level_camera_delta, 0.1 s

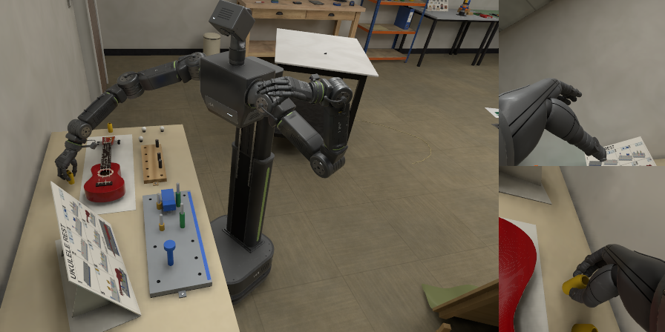R -656 947 1153, 0 100 0, -49 0 -87, 15, tips 13 24 104, 20 51 105, 5 52 105, -8 34 51, -18 33 46. L 91 411 917, -85 53 3, 49 75 45, 81, tips 13 10 103, 18 -89 104, 3 -90 105, -11 -90 102, -24 -88 86. Base. Camera 1844, 5 58 81, 100 -9 0

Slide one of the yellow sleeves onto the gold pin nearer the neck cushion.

R531461485500493499485t501520493i498489496m500491496r500500499l500500499 L500500500500500500500 B500500500
